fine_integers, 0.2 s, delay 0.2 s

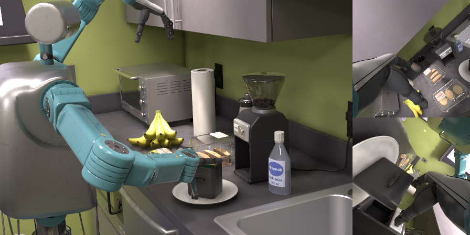R 441 -237 127, 91 37 -17, -37 93 0, 96, tips 15 -12 123, 21 104 125, 4 106 125. L 409 29 466, 0 0 -100, -100 0 0, 96, tips 15 12 123, 21 -106 124, 4 -106 125. Camera -180 -1536 632, 37 89 -26, 92 -40 -5
44066,-23670,12663,-3342,17226,2776,9600,1533,-1209,12288,2133,10419,12476,447,10649,12506,40877,2906,46640,22213,-22214,0,9600,1518,1197,12310,2119,-10565,12424,407,-10619,12530

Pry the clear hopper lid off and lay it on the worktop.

44073,-23672,12976,-3341,17226,2777,9600,1525,-1209,12283,2150,10577,12418,462,10691,12498,40879,2906,46638,22214,-22216,-1,9600,1518,1197,12310,2119,-10565,12424,407,-10619,12530
